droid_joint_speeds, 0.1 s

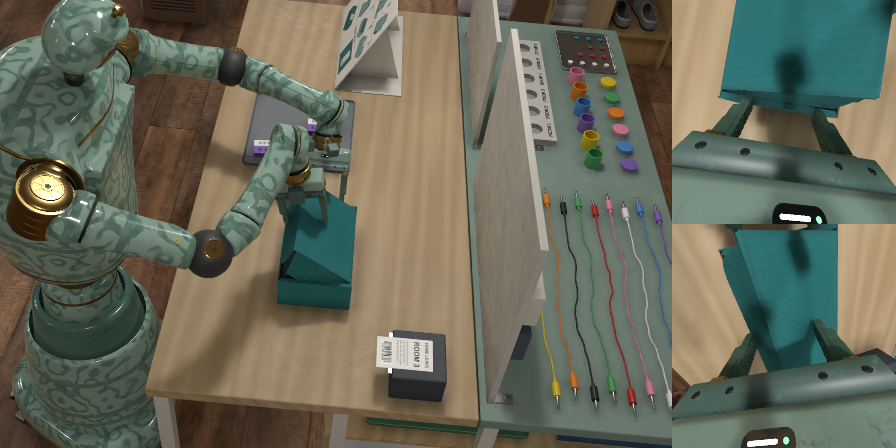R joints 76 1 -65 80 97 -130 23, 533 33 145, 20 0 -98, 98 1 20, 77. L joints 67 35 -60 79 115 -91 -31, 563 148 90, 0 -51 -86, -100 2 -2, 80. Torso joints 289. Base. Camera 611 -1272 1476, 0 70 -72, 100 7 6

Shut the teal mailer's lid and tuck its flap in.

[-0.15, 0.12, -0.14, 0.41, -0.63, 0.22, 0.05, 0.39, 0.00, 0.00, 0.00, -0.01, 0.00, 0.00, -0.01, 0.27, 0.000, 0.000, 0.000, 0.00]
